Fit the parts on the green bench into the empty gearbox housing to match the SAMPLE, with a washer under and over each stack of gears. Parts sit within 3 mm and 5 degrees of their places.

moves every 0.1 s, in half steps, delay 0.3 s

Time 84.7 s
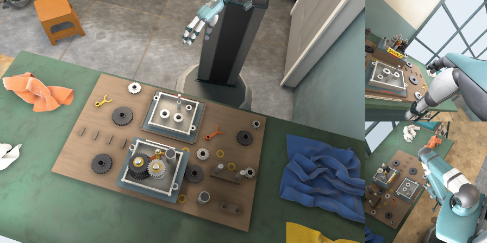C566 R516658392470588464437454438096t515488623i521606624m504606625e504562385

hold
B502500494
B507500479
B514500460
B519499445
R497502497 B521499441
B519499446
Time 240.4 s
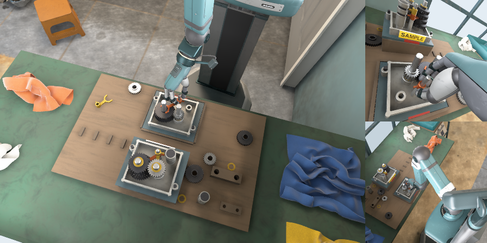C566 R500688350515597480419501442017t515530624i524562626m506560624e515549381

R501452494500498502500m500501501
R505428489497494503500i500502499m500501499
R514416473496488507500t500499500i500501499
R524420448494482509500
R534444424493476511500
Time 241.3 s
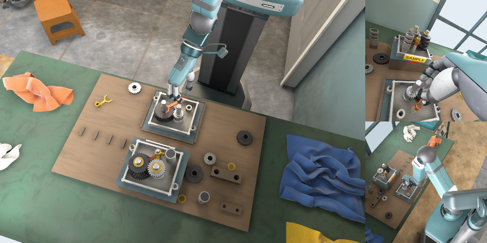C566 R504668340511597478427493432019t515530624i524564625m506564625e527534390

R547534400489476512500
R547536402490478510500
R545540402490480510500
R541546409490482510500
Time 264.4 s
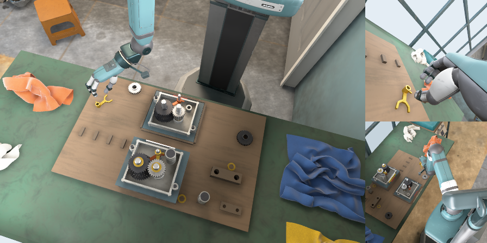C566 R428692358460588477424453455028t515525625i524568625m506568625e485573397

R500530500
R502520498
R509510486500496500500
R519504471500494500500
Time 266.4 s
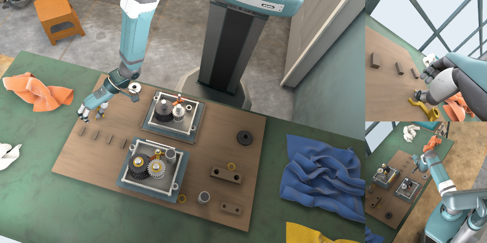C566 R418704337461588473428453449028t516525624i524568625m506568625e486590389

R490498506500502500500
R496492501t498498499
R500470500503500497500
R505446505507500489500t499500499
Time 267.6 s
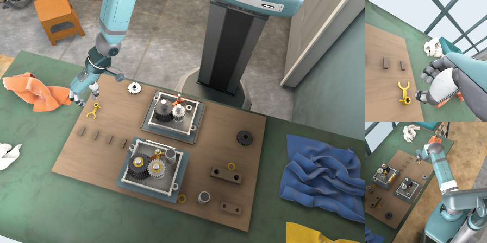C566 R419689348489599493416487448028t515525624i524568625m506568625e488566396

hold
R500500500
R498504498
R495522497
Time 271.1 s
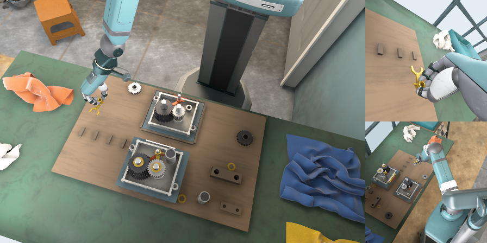C566 R427694352499600499415499447009t515534624i524560626m506556624e490565395

R606454495498488500500
R606456495498488498500
R606456493498486498500
R606456493498484500500
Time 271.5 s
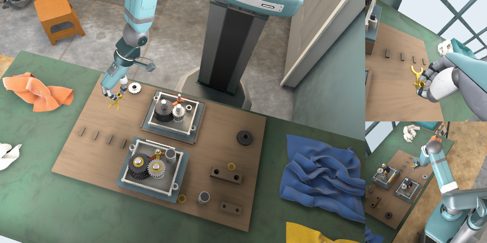C566 R449682351499600498420498440009t515534624i523560626m506556624e500550395

R606456493498484500500
R608458494498484498500
R608462494498482498500
R606472493498480500500
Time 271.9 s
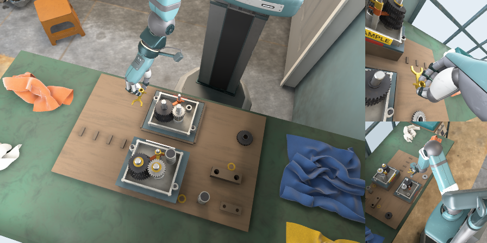C566 R470673351499600496426496433009t515534624i523560626m506556624e511539395

R598486494498480500500
R569510495500486498500
R536528496
R513526495500498498500
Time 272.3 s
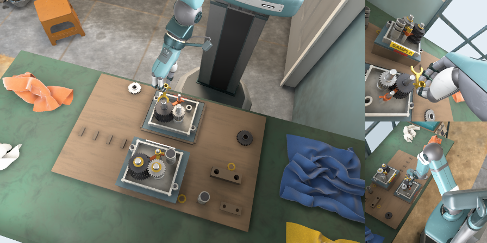C566 R489666350499600495434496425009t515534624i523560626m506556624e523530398

hold
R504500499
Ri499492497m500497499
R500500500
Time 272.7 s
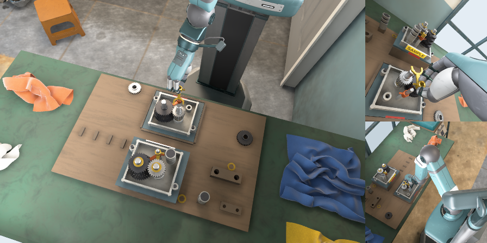C566 R500669350500600495440496420009t515534624i523560626m506556624e525532394

hold
hold
R500500500
hold
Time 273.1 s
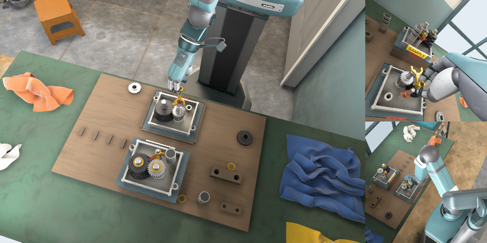C566 R501669349500600495440496420009t515534624i524560625m506556625e525532394

R498500498
hold
R500500500
R500504502
R498510502498502500500
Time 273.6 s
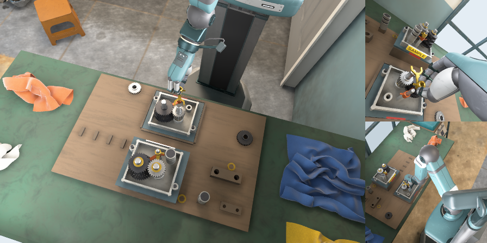C566 R500669349500600495440496420009t515534624i524559625m507556625e525532393

R496518501498504498500
R498520502
R500520500
R500520500
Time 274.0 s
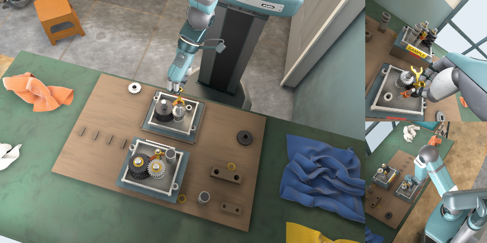C566 R500670349501600494439496421009t515534624i524559625m507556625e525533393

R500520500
R500518500
R500516500
R500516500
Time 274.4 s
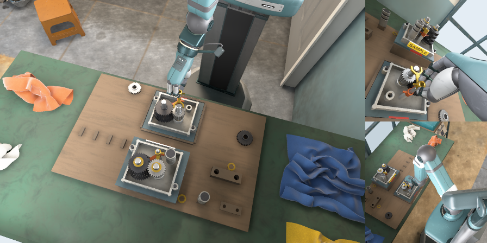C566 R500675349501600494439496421009t515534624i524559625m507556625e522536390

R500512500
R500506500
hold
hold
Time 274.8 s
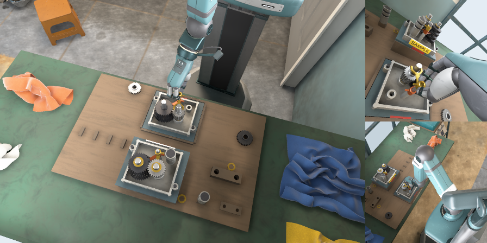C566 R500678349501600494439496421009t515534624i524559625m507556625e521539387

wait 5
R502504502500498502500
R501510504502496502500
R502512502502496502500
R502510500502496502500
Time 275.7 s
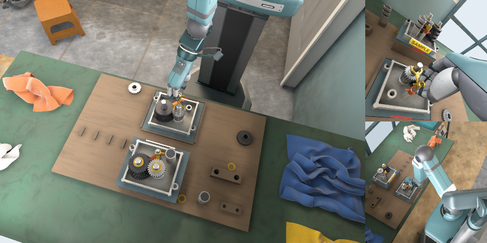C566 R500679349501600494439496421009t515534624i524559625m507556625e520540386

R502508500
R500508502
R500506502502498500500
R500506500
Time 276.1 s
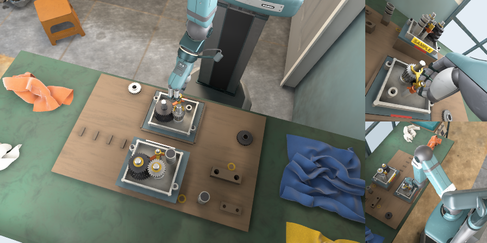C566 R500681350499600495441495419009t515534623i524560625m507556625e519542385

R502506500
R500506502
R500506502498502500500
R500506502
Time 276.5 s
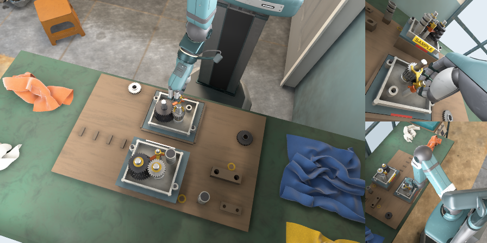C566 R500682350499600496442496419009t515534623i524560625m507556625e519543384

hold
hold
hold
Rt501505499i499495499m500498500
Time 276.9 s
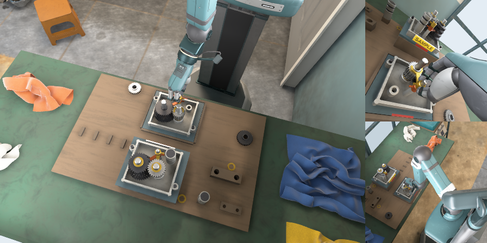C566 R500684350499600495441495419009t515534623i524560625m507556625e518544383

Rt500499500i500499500m500499500
Rt500498500i500502500m500502500
Rt500497500i500503500m500503500
hold
Rt500499500m500502500
Rt500501500
Rt500500501m500504500
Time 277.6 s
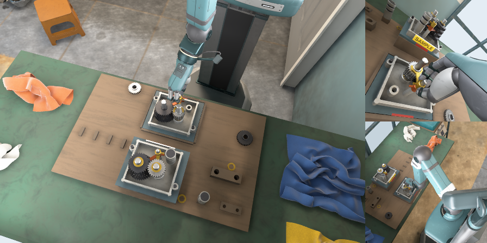C566 R500684350499600495441495419013t515532624i524563626m507558625e518544383

Rt500499501
hold
R500492500t500499500
R500478500m500501500
R484470509500506500500
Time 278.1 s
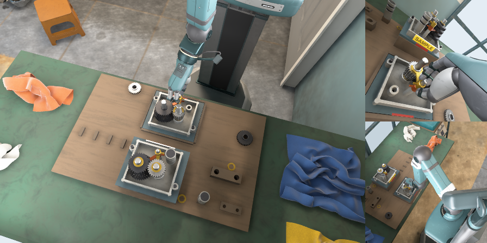C566 R500684350499600495441495419017t515531624i524564626m507562625e518544383

R454470522502514500500
R426480536502520498500
R410494545502524498500
R403506548504526499500
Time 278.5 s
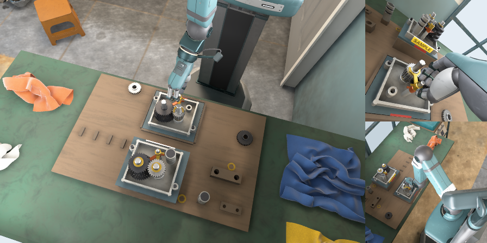C566 R499680350499600495440495420018t515530624i524564626m507564625e519541386

R400514551504524499500
R400520551504524501500
R402524551502524500500
R407532548502522498500
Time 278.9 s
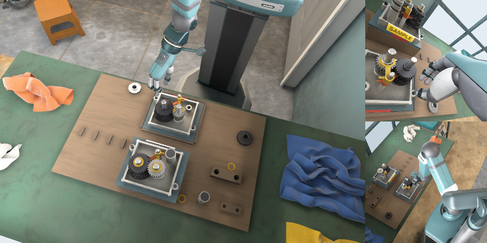C566 R483678358500600497428497430019t515530624i524564626m507564625e512540394

R418540543502518500500
R441548534502512500500
R469548520
R490538508
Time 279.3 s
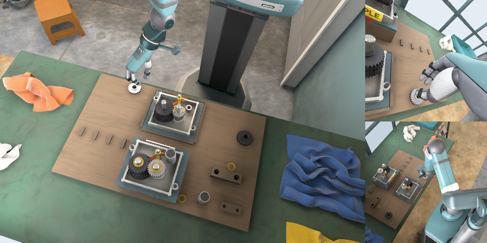C566 R464683368500600499418500443019t515530624i524564626m507564625e501545399

R497518503
hold
hold
hold
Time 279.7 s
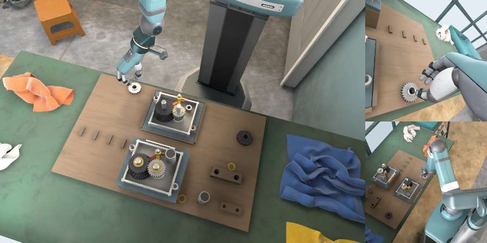C566 R456692372500600500415500448019t515530624i524564626m507564625e494553400

R498504500500500500500t500488500i499511499m500511500
R498510500t500480500i499520499m500520500
R498524502
R500538500
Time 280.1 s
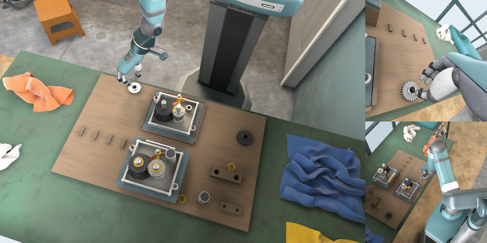C566 R456693372500600500415500448019t515530624i524564626m507564625e493554400

R500550500i500503500
R500552500
R500542500
R500528500
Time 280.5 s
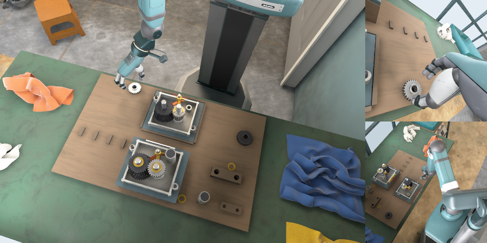C566 R455697372500600500415500448056t515512624i523583625m507583625e491558398

R502514500
hold
hold
Rt500506500i500495500m500495500
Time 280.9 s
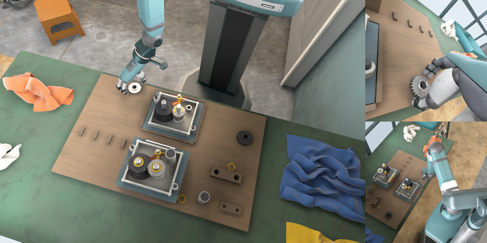C566 R456706372500600500415500448058t515510624i523584625m507584625e488566396

hold
Ri500495500
Rt500505500i500495500m500495500
Ri500495500m500495500
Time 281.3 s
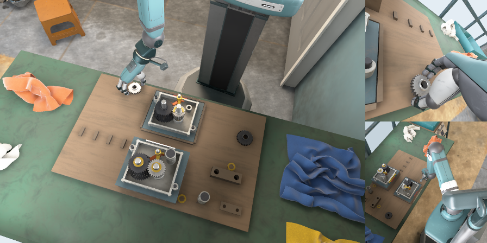C566 R456706372500600500415500448055t515511624i523581625m507582625e488566396

Ri500496500
Rt501500500i500501500m500495500
Rm500495500
Rm500499500
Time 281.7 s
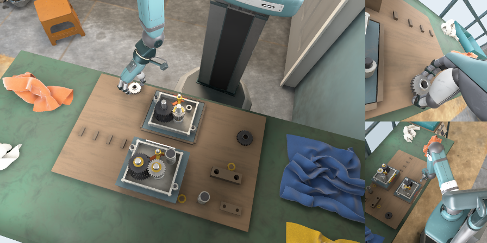C566 R456706372500600500415500448047t515514624i524576625m507576625e488566396

Rt501507500i500496500m500498500
Rt501514498i500493499m500496498
Rt501519497i499490499m499493498
Ri499493499
R498490500t501518497i499492499m499491498
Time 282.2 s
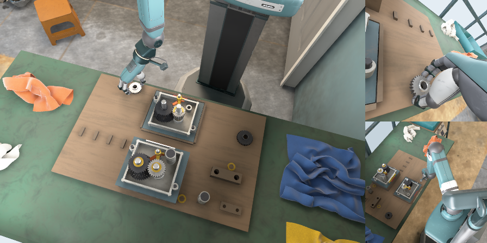C566 R456706372500600500415500448046t515513624i524576625m507574625e488566396

R500474500
R503448497
R512426492500498500500
R525414479500492500500
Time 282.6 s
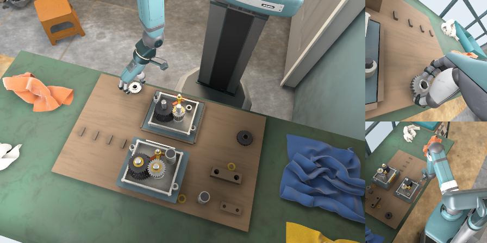C566 R456706372500600500415500448041t515517624i523573625m506573625e488566396

R540414468500488500500
R555422457500484500500
R565432449500480500500
R571442442500478498500
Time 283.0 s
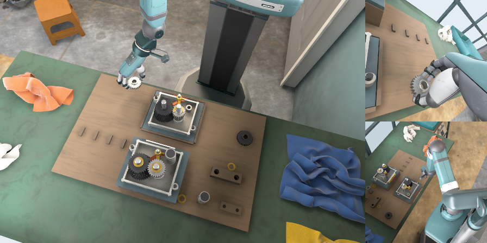C566 R458693370500600500416500446041t515517624i523573625m506573625e494553398

R575450439500476498500
R578454436500476500500
R581458434500476500500
R583462433500476498500
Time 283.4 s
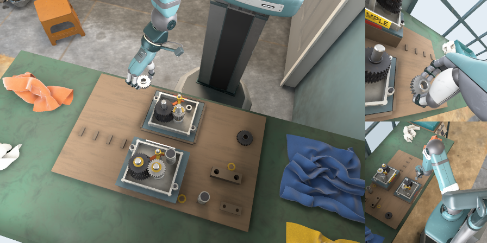C566 R470678361500600500424500435041t515517624i523573625m506573625e507541397

R583466433500474498500
R580476436500476500500
R573490443498478500500
R550512460498486500500
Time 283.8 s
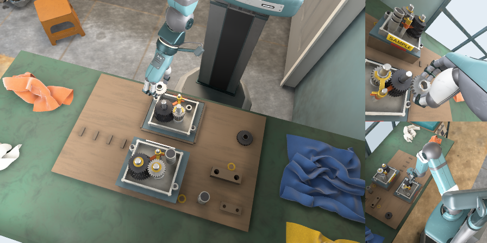C566 R483671350500600500434500424041t515517624i523573625m506573625e520534395

R526528477
R510526490500498498500
hold
hold
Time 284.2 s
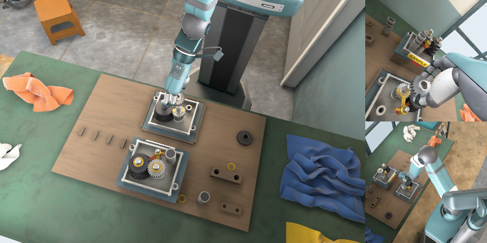C566 R499667338499600500448500414041t515517624i523573625m506573625e527533391

hold
R500506500
R500516500
R500524500
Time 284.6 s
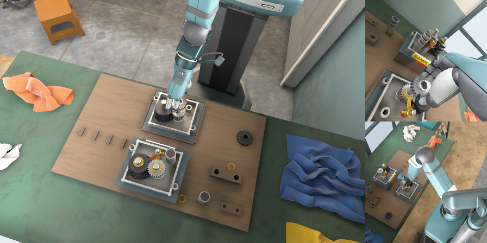C566 R500671337500600500449500414041t515517624i523573625m506573625e526535389

R500528500
R500538500t500517497i499492498m501491497
R500546500
R500538500
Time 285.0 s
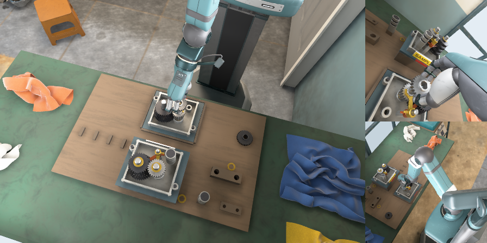C566 R500673337500600500449500414041t515517624i523573625m506573625e525537387

R500522500
R500508502
hold
hold
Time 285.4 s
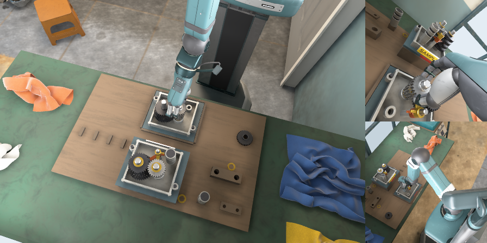C566 R500682337500600500449500414041t514517624i523573625m507573625e522544381

hold
Rt500509499i500496500m500495499
Rt500501500i500500501m500499500
Rt500498500i500502500m500502500
Rt500496500i500504500m500504500
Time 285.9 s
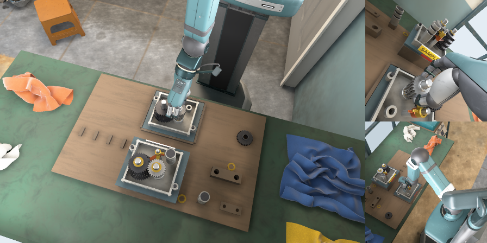C566 R500683337500600500449500414041t514517624i523573625m507573625e522545381

R500500500t500490500i500511500m500512500
Rt501489500i500513500m500514500
Rt501494500m500510500
Rm499504500
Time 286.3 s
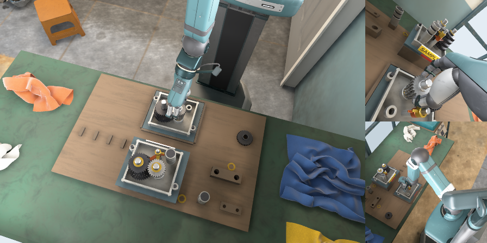C566 R500683337500600500449500414048t514513624i524576625m507576625e522544381

Ri500501500
hold
hold
hold
R500492500
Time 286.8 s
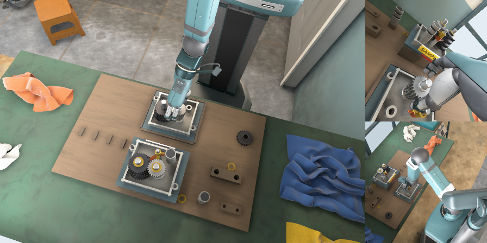C566 R500683337500600500449500414067t515505624i524588625m506588625e522544381

R502476498
R522468495500494500500
R556470486500486500500
R585480476500478500500
R603494470500474500500
R610506468500472500500
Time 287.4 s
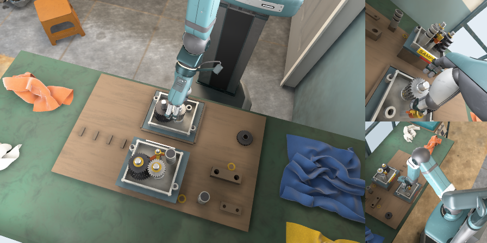C566 R502679336500600500450500413067t515505624i524588625m506588625e524541383

R612512468500472500500
R614514469500472500500
R614516469500472500500
R614518469500472500500
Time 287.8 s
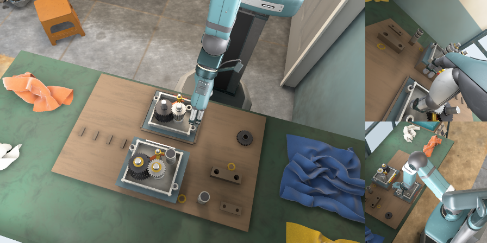C566 R520677331500600500466500406067t515505624i524588625m506588625e534539380

R614522469500472498500
R609530472500474498500
R598538473498478500500
R574544482498484500500
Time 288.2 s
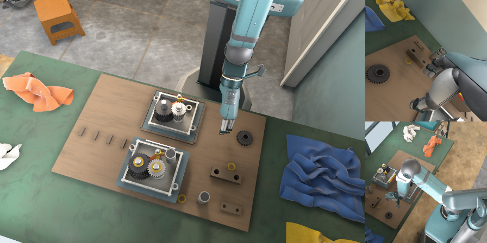C566 R539680326500600500483500401067t515505624i524588625m506588625e546542374

R541548491500492498500
R517538498
R506520499
R502506500
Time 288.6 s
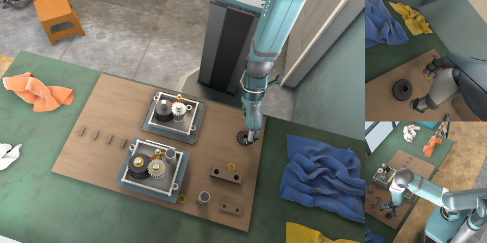C566 R560688320500600500501500400067t515505624i524588625m506588625e556549368

hold
hold
R500522500
R500544500
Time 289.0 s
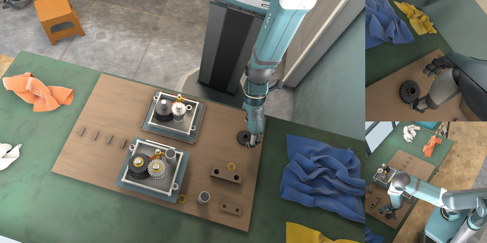C566 R563693320500600500502500400067t515505624i524588625m506588625e557554365

R500556500
R500552500
R500542502
R500528502
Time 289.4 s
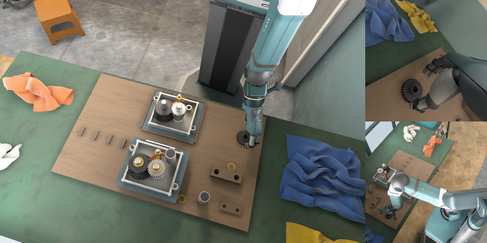C566 R563697320500600500502500400067t515505624i524588625m506588625e558557363

R498514500
hold
hold
R500502502500500500500t500505500i500495500m500495500
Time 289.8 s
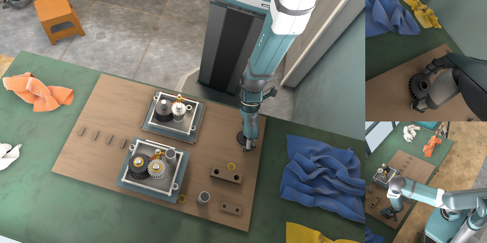C566 R563706320500600501502501400067t515505624i524588625m506588625e558566359

hold
Rt500505500
R500502500t500505500i500495500m500495500
Rt500505500i500495500m500495500
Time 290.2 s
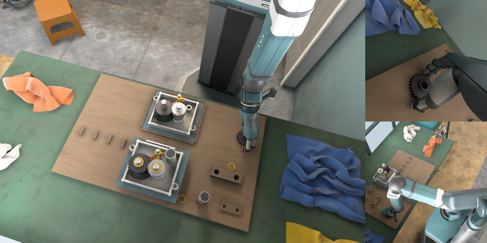C566 R563706320500600499502499400064t515507624i524585626m506586625e558566359

Rt500505500i500495500m500495500
Rt500505500i500495500m500495500
Rt500505500i500495500m500495500
Rt500501500i500499500m500500501
